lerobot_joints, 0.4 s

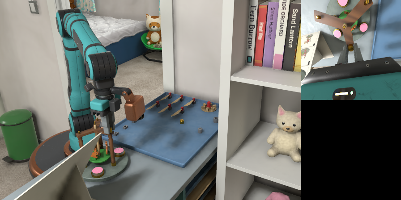R joints 37 9 90 0 81 -40, 615 -412 950, 0 0 -100, -6 100 0, 18. Camera 1266 -1148 1494, -49 76 -42, 85 52 -6
{"j1.pos": 36.6, "j2.pos": 9.1, "j3.pos": 90.1, "j4.pos": -0.1, "j5.pos": 80.5, "j6.pos": -39.7, "grip.pos": 16}

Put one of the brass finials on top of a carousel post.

{"j1.pos": 36.6, "j2.pos": 9.1, "j3.pos": 90.3, "j4.pos": 0.0, "j5.pos": 80.4, "j6.pos": -39.8, "grip.pos": 25}
